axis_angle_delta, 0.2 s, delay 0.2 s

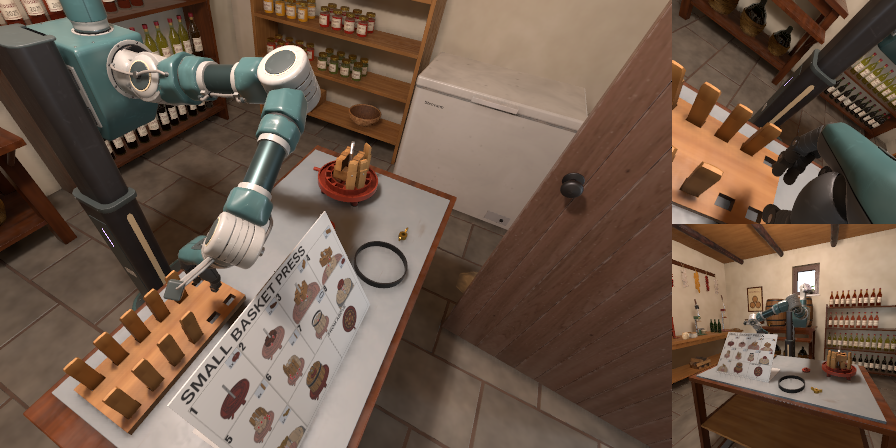R -198 -481 977, 2 1 -100, 11 99 1, 27, tips 16 26 124, 23 69 126, 7 68 125, -10 40 66, -22 39 59. Base. Camera -419 -841 1549, 64 27 -72, 46 -88 8

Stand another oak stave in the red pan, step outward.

position: -6.6 0.8 -1.5; rotation: -0.03 0.04 1.00 6.4; gripper: 2.7; thumb: 0.0 0.0 0.0; middle: 0.0 0.0 0.0; ring: 0.0 0.0 0.0; little: 0.0 0.0 0.0
base: 0.0 0.0 0.0
